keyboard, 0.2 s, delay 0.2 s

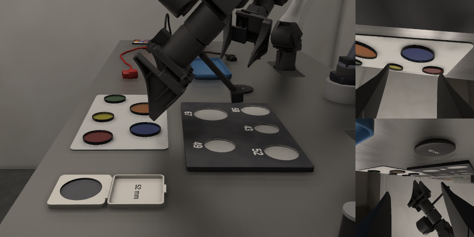R 158 212 963, -47 51 -72, 88 17 -45, 75. L -29 236 644, -65 75 11, -17 -1 -99, 72. Camera 287, 1 37 93, 100 -2 0

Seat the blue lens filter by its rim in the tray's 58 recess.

L> a1 f1 w1
